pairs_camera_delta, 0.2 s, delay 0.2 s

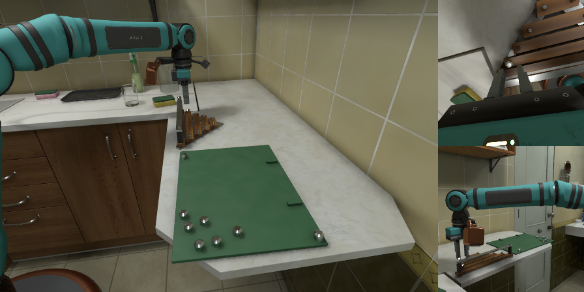R -127 -182 920, 3 87 49, 12 48 -87, 26. Camera 1270, -3 -87 -49

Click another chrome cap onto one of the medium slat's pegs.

position x=+7 y=+12 z=-96 rotation rx=+0.4 ry=+7.8 rz=+4.2
